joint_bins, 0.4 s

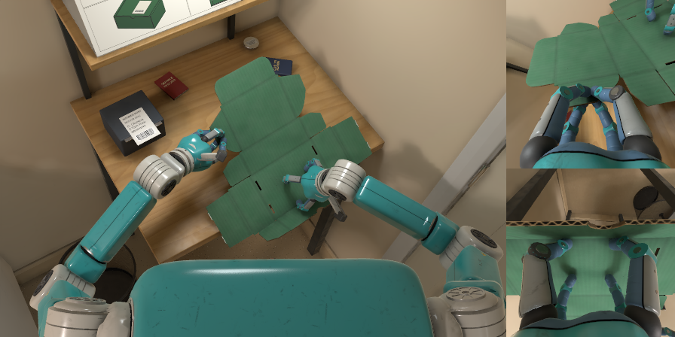R joints 35 33 -49 107 34 -75 -17, 467 -121 875, 41 24 -88, 12 94 32, 72, tips 0 -43 123, 42 0 123, 0 42 123, -42 0 123. L joints 22 24 -28 110 31 -48 87, 528 85 991, 70 -59 -40, -68 -72 -11, 3, tips 0 9 122, 8 0 121, 0 -8 123, -7 0 122. Torso joints 523. Base. Camera -149 93 2031, 50 -7 -87, -3 -100 6

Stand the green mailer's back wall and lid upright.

142 122 127 114 147 109 124 155 128 128 128 129 128 128 128 128 128 128 128 128 139 143 114 133 139 129 104 0 128 128 128 129 128 130 128 127 129 127 128 129 128 128 128 128
